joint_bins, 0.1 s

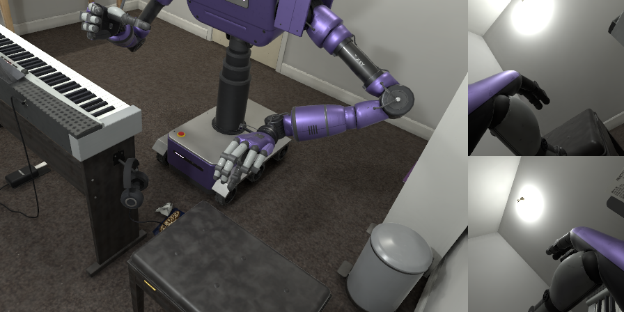R joints 22 32 -20 133 55 -14 67, 653 -82 996, 10 98 17, 92 -15 35, 168, tips 26 -18 216, 37 182 218, 7 183 219, -22 184 213, -49 181 180. L joints 15 71 -53 130 -57 -69 111, 674 489 603, 77 12 -63, -62 -8 -78, 120, tips 26 -9 218, 42 -155 219, 11 -155 219, -17 -71 116, -37 -68 104. Torso joints 221. Camera 1511 1042 1525, -65 -42 -63, -62 77 12

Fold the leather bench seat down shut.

128 128 128 128 128 128 128 255 128 128 128 128 128 128 128 128 128 128 128 128 128 128 128 128 128 128 128 129 128 129 182 128 128 128 128 128 128 128 128 128 128 128 128 128 128 128 128
